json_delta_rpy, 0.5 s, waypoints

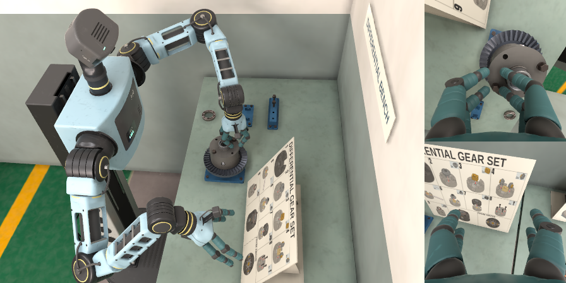R 469 -339 260, 69 19 -70, 27 -96 0, 112, tips 18 -66 131, 19 65 131, -19 65 132, -19 -66 131. L 432 104 139, 0 0 -100, -97 -26 0, 16, tips 19 15 130, 19 -17 131, -19 -17 130, -19 15 129. Base. Camera 576 -836 1223, -16 64 -75, 99 14 -8

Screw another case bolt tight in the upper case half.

{"right": {"position": {"x": -0.3, "y": -0.3, "z": -0.1}, "thumb": {"thumb_x": -0.1, "thumb_y": -0.2, "thumb_z": -0.1}, "index": {"index_x": 0.0, "index_y": -0.3, "index_z": 0.0}, "middle": {"middle_x": 0.0, "middle_y": -0.1, "middle_z": -0.1}, "ring": {"ring_x": 0.0, "ring_y": 0.2, "ring_z": 0.0}}, "left": {"position": {"x": 1.2, "y": 1.0, "z": 2.4}, "rotation": {"roll": 0.1, "pitch": 0.2, "yaw": 6.8}, "grip": 0.19, "thumb": {"thumb_x": -0.9, "thumb_y": 5.0, "thumb_z": 1.4}, "middle": {"middle_x": 0.0, "middle_y": -0.1, "middle_z": 1.0}, "ring": {"ring_x": 0.0, "ring_y": 2.7, "ring_z": 1.7}}, "base": {"forward": 0.2, "left": -0.2, "turn_left": 0.0}}
